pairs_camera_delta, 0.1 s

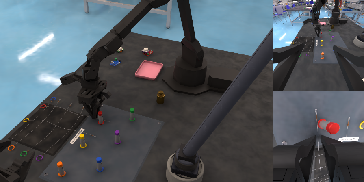R -145 82 978, -6 91 41, -28 38 -88, 10. L -262 133 640, 36 -26 90, 91 30 -28, 66. Camera 677, 0 -79 -61

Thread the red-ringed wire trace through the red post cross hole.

R: position x=-1 y=+1 z=+1 rotation rx=+0.2 ry=+0.0 rz=-0.1 grip=-10
